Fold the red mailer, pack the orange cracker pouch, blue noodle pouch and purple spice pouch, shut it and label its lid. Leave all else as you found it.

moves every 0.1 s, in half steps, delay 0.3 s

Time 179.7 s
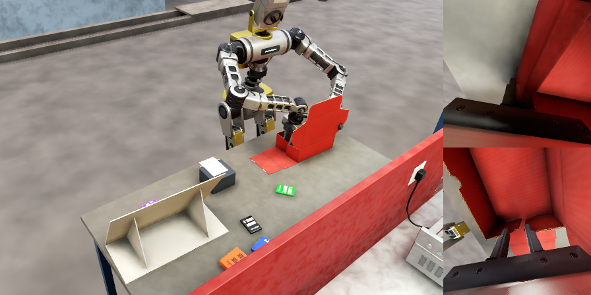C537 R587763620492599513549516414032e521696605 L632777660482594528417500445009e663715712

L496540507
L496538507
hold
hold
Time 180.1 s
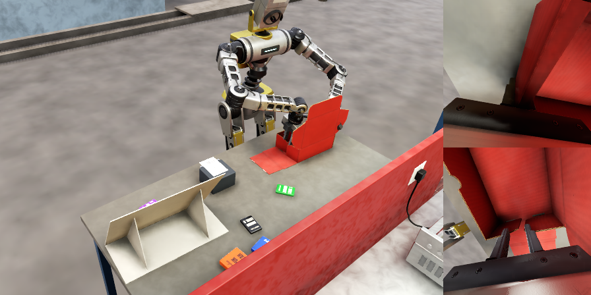C537 R587763620492599513549516414032e522696605 L632779659484596524416500445010e662716713

hold
R497494496499502502500 L494530511515500510490
R490474493499508502491 L494524511
R475468480497530501500 L494518511
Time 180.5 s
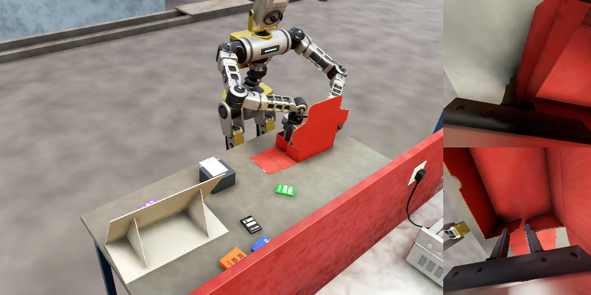C537 R587763620492599513549516414032e522696605 L632779659486596523416500445009e663716713

R454478467495552502477 L494514511
R438492458493568501500e425484496 L494512511
R434498454493576501500
R431504452492578502500
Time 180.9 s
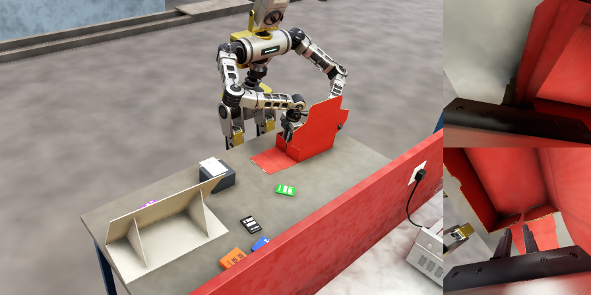C537 R584758618493599513540515410023e517694605 L632779659485596523416500445009e663716713

R431514452492578502500
R431526450490578502500
R432536448490578502500
R434544449492576502500
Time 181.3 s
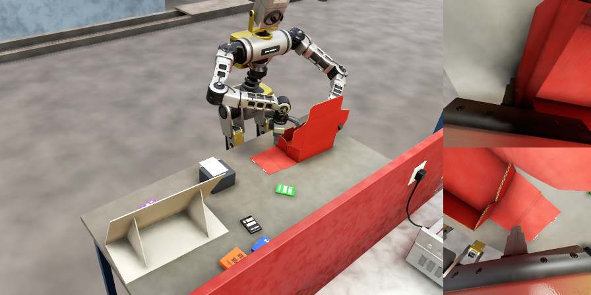C537 R568758607499600509480508402000e500691605 L632779659485596524416500445009e663716713

R437552453492572502500
R453562466494552503500e478510511
R471566478496530503500e495510504
R488544489497514501500e501512503
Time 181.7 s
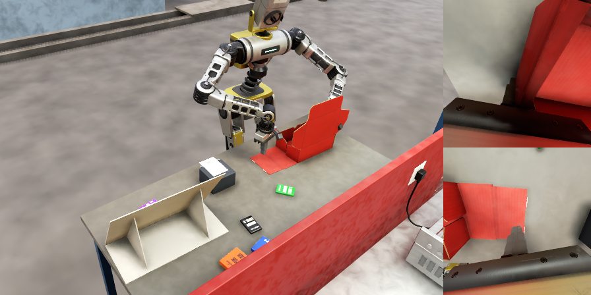C537 R555764598501600503435502424000e486692609 L632779659485596524416500445009e663716713

hold
R501502498
hold
hold
